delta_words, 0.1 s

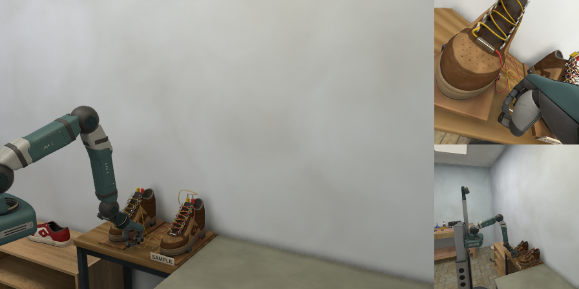R -335 865 1674, 0 100 0, 72 0 69, 0, tips 18 38 106, 19 51 108, 6 43 67. Camera 876, 0 25 97, 100 0 0

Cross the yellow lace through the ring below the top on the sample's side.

R down 13 near 2t500502499i500497498m500501500
